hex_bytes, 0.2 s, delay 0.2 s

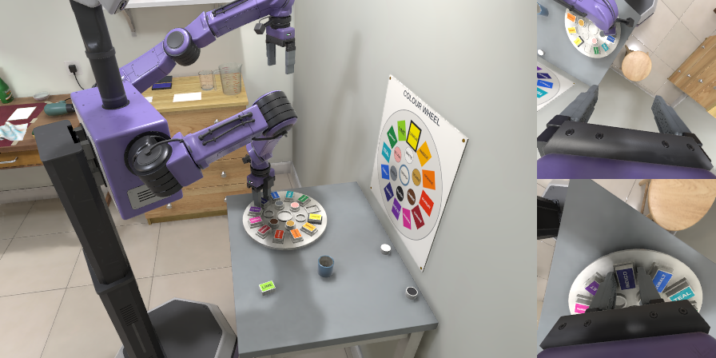R -45 828 1014, 1 100 0, 67 0 74, 38. L 29 396 1187, 0 100 0, -55 0 84, 94. Base. Camera 864, -2 59 81, 100 3 0

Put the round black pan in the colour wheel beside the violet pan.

6F88057588067EC7C6980800800800800800800000800800800
